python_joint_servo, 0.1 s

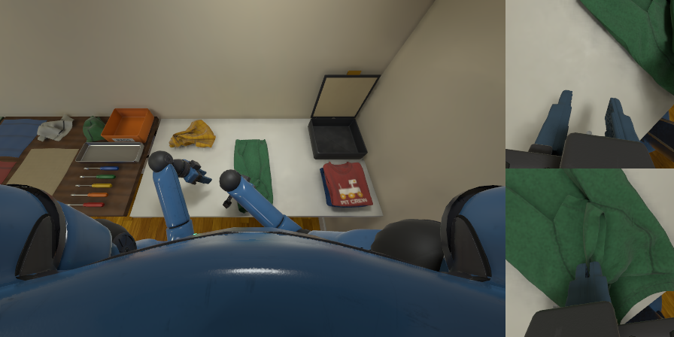R joints -51 4 105 -20 -113 69, 360 19 54, 19 -26 -95, -44 -88 16, 3. L joints 18 -5 123 29 -114 -53, 402 213 105, 15 -42 -90, -77 -62 16, 40. Torso joints 670. Base. Head 0 63. Camera 93 0 796, 46 0 -89, 0 -100 0
right.servo_j([-0.887, 0.078, 1.831, -0.342, -1.975, 1.201])
right.gripper.move(0.003)
left.servo_j([0.306, -0.092, 2.148, 0.507, -1.983, -0.933])
left.gripper.move(0.040)
torso.move(0.670)
base.move(0.000, 0.000, 0.000)
head.move(0.003, 1.098)

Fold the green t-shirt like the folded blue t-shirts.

right.servo_j([-0.889, 0.075, 1.835, -0.344, -1.970, 1.186])
right.gripper.move(0.000)
